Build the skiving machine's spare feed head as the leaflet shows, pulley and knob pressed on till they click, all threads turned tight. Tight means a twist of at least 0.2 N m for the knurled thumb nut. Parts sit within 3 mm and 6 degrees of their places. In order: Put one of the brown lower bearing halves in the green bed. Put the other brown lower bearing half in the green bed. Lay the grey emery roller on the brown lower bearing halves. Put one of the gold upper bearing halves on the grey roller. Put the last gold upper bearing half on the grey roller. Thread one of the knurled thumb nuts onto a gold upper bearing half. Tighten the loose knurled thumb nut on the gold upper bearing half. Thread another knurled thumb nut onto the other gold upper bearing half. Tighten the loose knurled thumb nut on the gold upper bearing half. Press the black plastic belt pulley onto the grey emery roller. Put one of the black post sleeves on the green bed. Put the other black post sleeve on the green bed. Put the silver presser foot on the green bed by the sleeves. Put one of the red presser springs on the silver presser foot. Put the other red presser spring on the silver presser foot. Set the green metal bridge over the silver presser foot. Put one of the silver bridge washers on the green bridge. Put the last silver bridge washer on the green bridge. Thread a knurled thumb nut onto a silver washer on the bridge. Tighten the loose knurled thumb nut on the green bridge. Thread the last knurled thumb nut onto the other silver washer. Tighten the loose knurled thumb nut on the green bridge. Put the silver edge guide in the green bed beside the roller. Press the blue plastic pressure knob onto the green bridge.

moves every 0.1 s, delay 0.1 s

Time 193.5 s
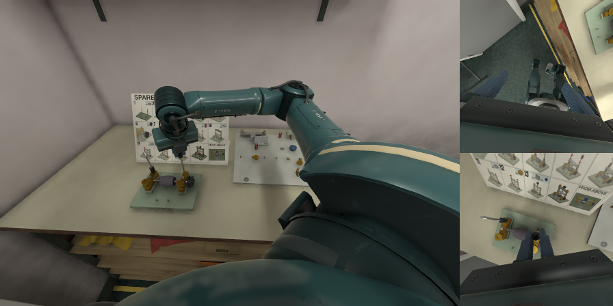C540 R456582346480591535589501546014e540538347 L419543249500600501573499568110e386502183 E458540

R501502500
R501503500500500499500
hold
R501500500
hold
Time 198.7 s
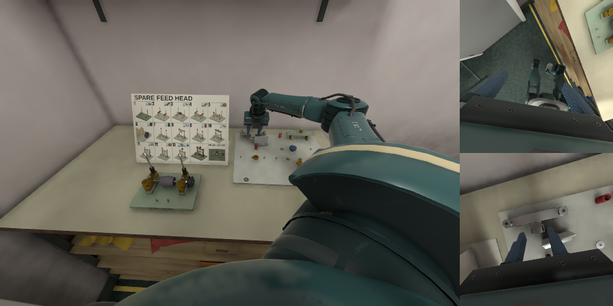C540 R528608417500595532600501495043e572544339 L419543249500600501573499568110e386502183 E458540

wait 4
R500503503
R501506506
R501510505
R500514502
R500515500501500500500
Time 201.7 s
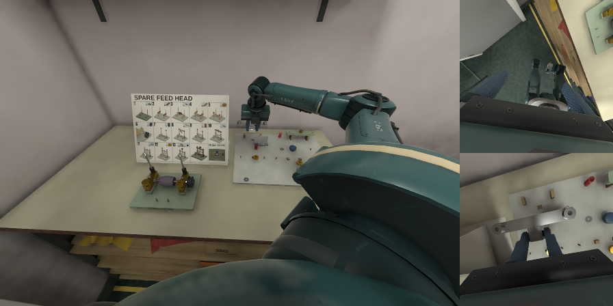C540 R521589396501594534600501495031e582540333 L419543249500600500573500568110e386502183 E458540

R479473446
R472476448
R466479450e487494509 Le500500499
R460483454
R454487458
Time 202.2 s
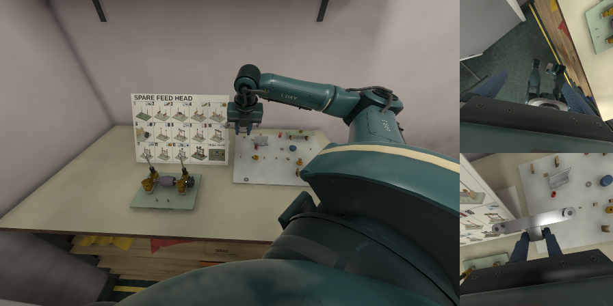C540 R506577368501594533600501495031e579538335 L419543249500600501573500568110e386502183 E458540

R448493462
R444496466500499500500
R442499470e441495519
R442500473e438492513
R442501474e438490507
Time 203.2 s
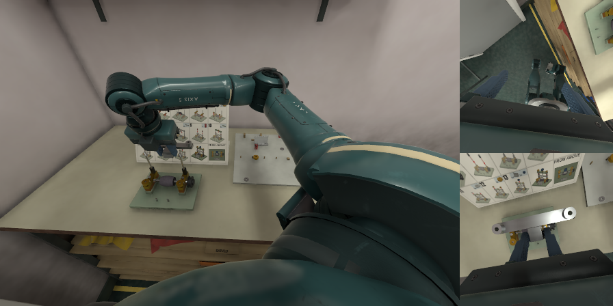C540 R447577336502594533600500496031e517531344 L419543249500600501573500568110e386502183 E458540

R481508492
R493509497
R499506500
R500502500500499500500
hold
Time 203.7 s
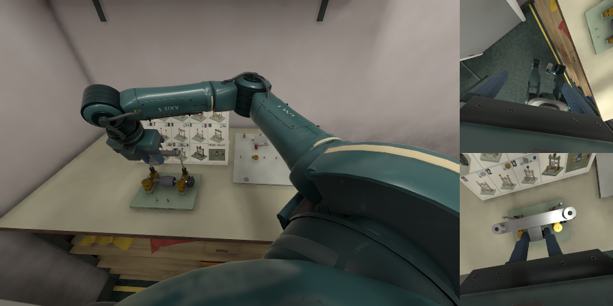C540 R441580334501594533600500496031e511532342 L419543249500600501573500568110e386502183 E458540

hold
hold
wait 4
R500500504
R500501508501500500500
R500503510
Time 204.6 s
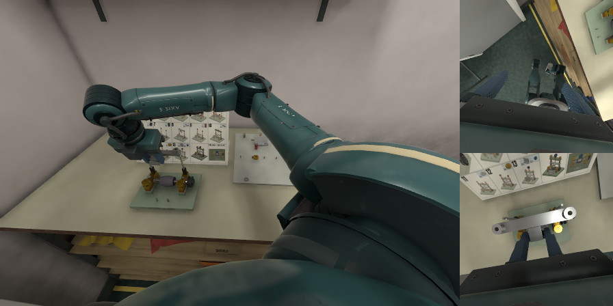C540 R441581335501594533600500497031e512533342 L419543249500600501573499568110e386502183 E458540

R500503510
R500502508
R500501505501500501500
R500503502
R500506500
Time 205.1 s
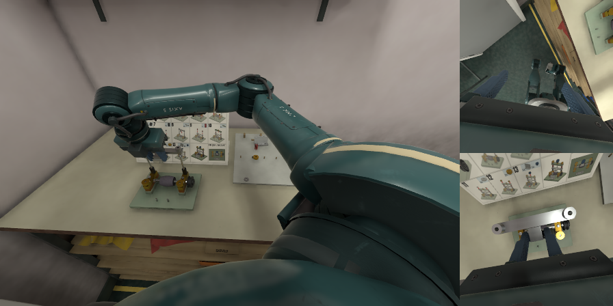C540 R441583339500594534600501497031e513534343 L419543249500600501573499568110e386502183 E458540

R500507500
R500508500
R500508499
R500507499
R500504500
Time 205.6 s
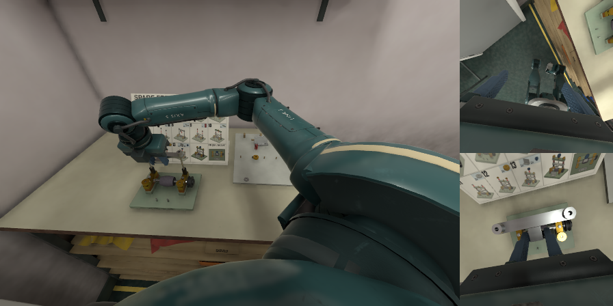C540 R441588339500594534600501497031e513536343 L419543249500600501573499568110e386502183 E458540

hold
hold
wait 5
R500505499
R500512499
R500519500
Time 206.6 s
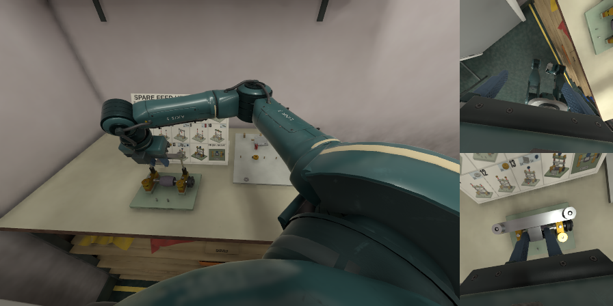C540 R441590339500594533600501497031e513538343 L419543249500600501573499568110e386502183 E458540

R499523500
R500521500
R500517500
R500511500
R500507500
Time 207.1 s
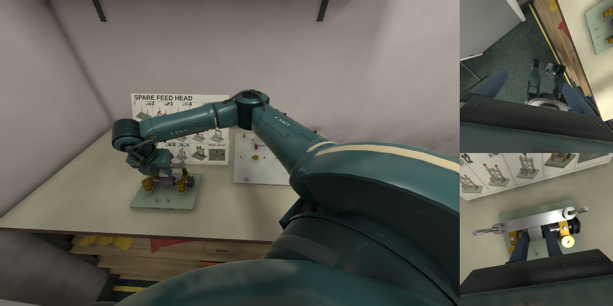C540 R441601339500594533600501497031e513543343 L419543249500600501573499568110e386502183 E458540

hold
hold
R500500500500500500500
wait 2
R500501500500500500510
R500501500500500500509
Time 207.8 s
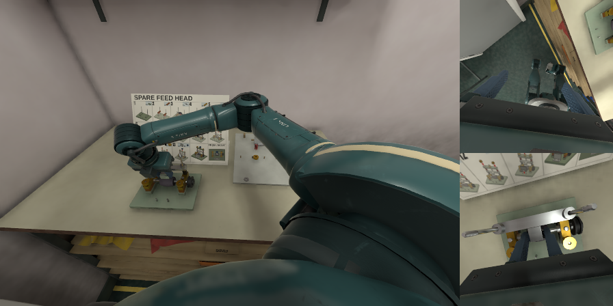C540 R441602339501594534600501496037e513543343 L419543249500600501573499568110e386502183 E458540

hold
hold
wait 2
R500492500
R500482500
R500471500
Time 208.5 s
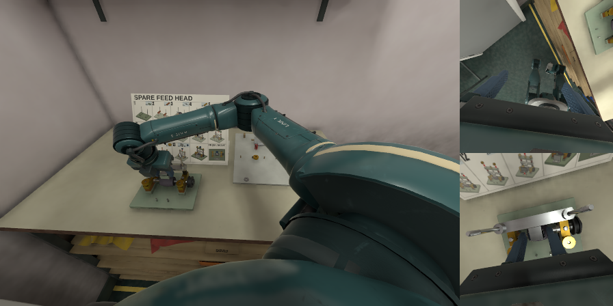C540 R441599339500594534600501497040e513542343 L419543249500600501573499568110e386502183 E458540

R500462500
R502453501
R507449504
R522460513500501500500e523480505
R537478523500501500486e537488508
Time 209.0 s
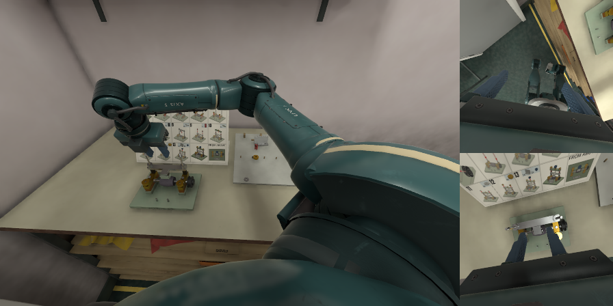C540 R446575342500594534600501496040e518531344 L419543249500600501573499568110e386502183 E458540

R544498529
R546514531501500500500
R546521530502500499500
R546521530502501499500
R546520530
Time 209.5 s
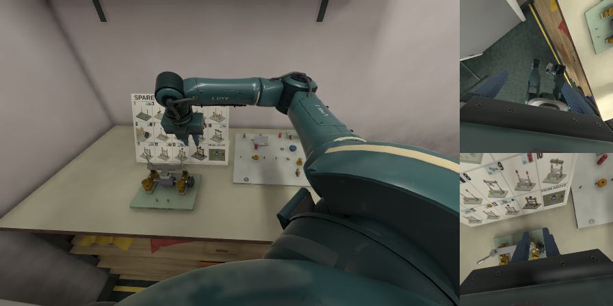C540 R470581359501593536600501496026e545535347 L419543249500600501573499568110e386502183 E458540

R547522530501500500500
R546521529502500500500
R546521530
R546521530502501500500
R547521530
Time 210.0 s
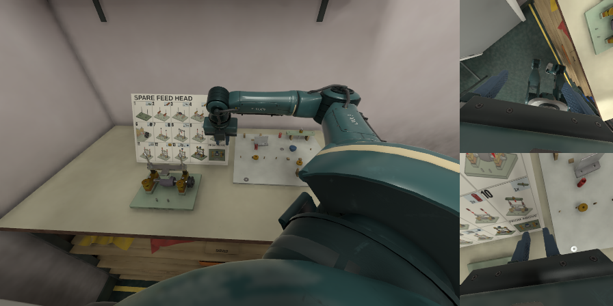C540 R496593375501592539600501495026e570540340 L419543249500600501573499568110e386502183 E458540

R546520529501500500500
R546520529501500500500
R544520528502500500500
R541518526
R533514521
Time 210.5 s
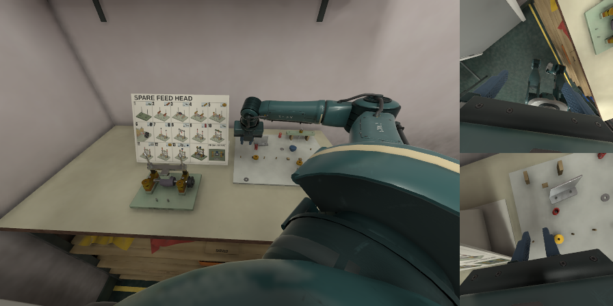C540 R520604391500591540600502495026e584542331 L419543249500600501573499568110e386502183 E458540

R526511516
R518508511
R513505508
R506503504
R502501501
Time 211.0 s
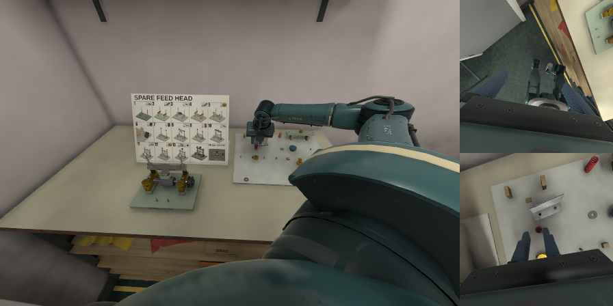C540 R529608397500591541600502495026e587542329 L419543249500600501573499568110e386502183 E458540

hold
hold
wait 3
R501504503
R501509506
R501514505
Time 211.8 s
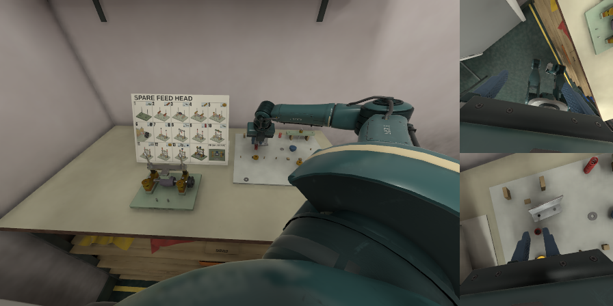C540 R530610399500591541600502495026e587542330 L419543249500600501573499568110e386502183 E458540

R500516502
R500512500
R501507500
R500503501
hold
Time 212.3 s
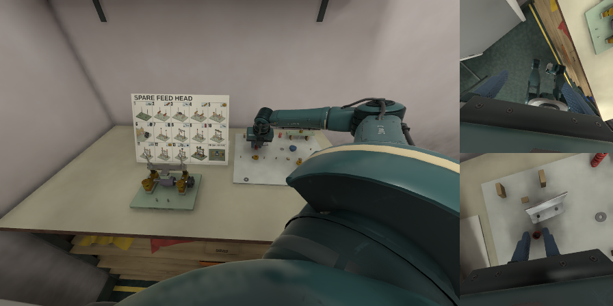C540 R530615399500591541600502495026e585543331 L419543249500600501573499568110e386502183 E458540

hold
R500500499500500500474
hold
hold
hold
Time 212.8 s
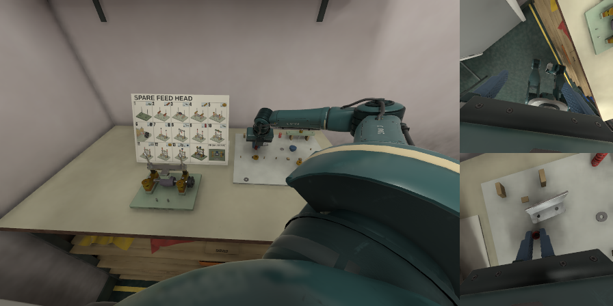C540 R530616399500591541600502495014e585543331 L419543249500600501573499568110e386502183 E458540

hold
hold
R500491500
R499481499
R493470497
R485464492
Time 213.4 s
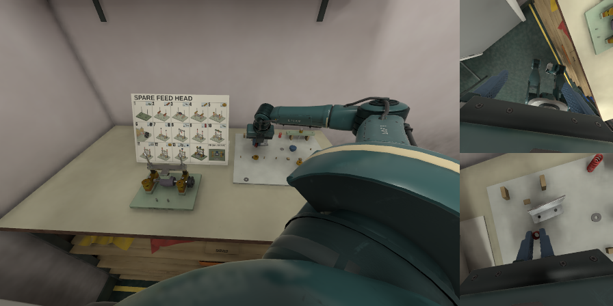C540 R529608398500591541600502495014e586542330 L419543249500600501573499568110e386502183 E458540

R470464485e492493507 Le500500499
R457470478
R450477474
R447484472
R446486472
